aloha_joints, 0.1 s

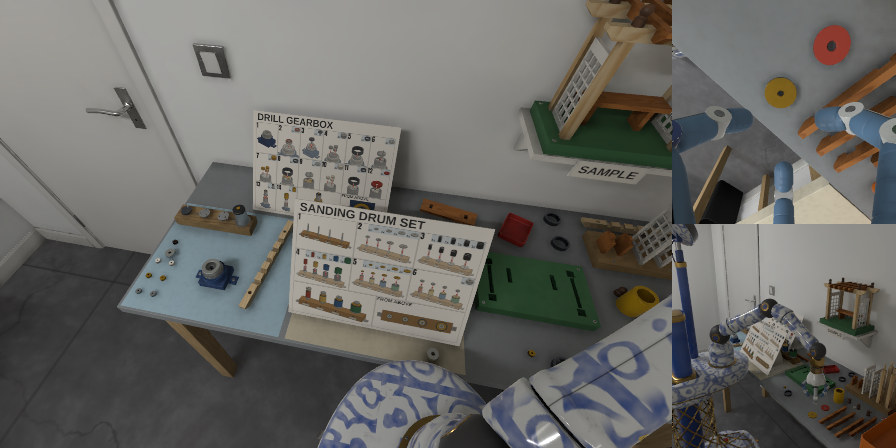R joints 47 53 -28 74 26 58 -7, 321 -508 105, 0 -1 -100, 32 -95 1, 58, tips 0 -37 138, 32 18 138, -32 18 139. Torso joints 582. Base. Camera 14 166 780, 61 13 -78, 20 -98 0
[0.814, 0.934, -0.487, 1.291, 0.454, 1.020, -0.127, 0.41, 0.000, -0.037, 0.138, 0.032, 0.018, 0.138, -0.032, 0.018, 0.139, 0.582, 0.000, 0.000, 0.000]

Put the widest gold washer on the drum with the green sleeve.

[0.818, 0.964, -0.471, 1.320, 0.467, 0.960, -0.139, 0.41, 0.000, -0.037, 0.139, 0.032, 0.018, 0.139, -0.032, 0.019, 0.139, 0.582, 0.000, 0.000, 0.000]
